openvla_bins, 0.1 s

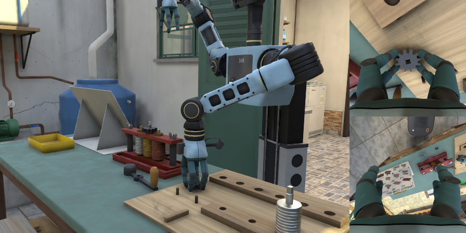R -25 -387 1423, 0 99 15, 31 14 -94, 112, tips 19 -66 131, 19 66 131, -19 66 131, -19 -66 131. L 57 197 956, 0 99 15, 22 15 -96, 37, tips 19 27 130, 19 -27 130, -19 -26 131, -19 27 131. Base. Camera 363, 0 -99 -15

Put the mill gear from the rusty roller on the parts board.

128 128 128 128 128 128 255 128 128 128 128 128 128 128 128 128 128 128 128 128 126 128 128 128 128 97 128 130 128 128 126 128 128 126 128 128 130 128 128 128 128
